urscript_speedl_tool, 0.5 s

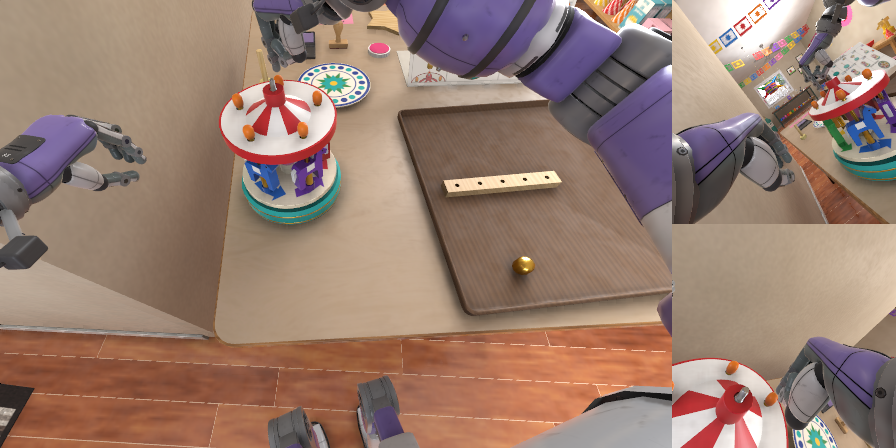R -95 248 449, -21 96 19, -72 -29 63, 0, tips 21 44 80, 17 48 125, 6 43 75, -10 40 66. L -296 296 273, 10 87 49, -17 50 -85, 10, tips 15 -34 125, 21 -60 126, 4 -59 125, -12 -60 122. Base. Head -18 59. Camera 1204, 0 86 51, 100 0 0

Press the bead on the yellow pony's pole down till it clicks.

speedl(in_tool([0.000, -0.004, 0.014, 0.00, 0.00, 0.00]), a=5) # right
rq_move(255) # right
set_thumb([0.000, 0.000, 0.000]) # right
set_index([0.000, 0.000, 0.000]) # right
set_middle([0.000, 0.000, 0.000]) # right
set_ring([0.000, 0.000, 0.000]) # right
speedl(in_tool([0.000, 0.000, 0.000, 0.00, 0.00, 0.00]), a=5) # left
rq_move(227) # left
set_thumb([0.000, 0.000, 0.000]) # left
set_index([0.000, 0.000, 0.000]) # left
set_middle([0.000, 0.000, 0.000]) # left
set_ring([0.000, 0.000, 0.000]) # left
set_base([0.000, 0.000, 0.000])
set_head([0.00, 0.00])
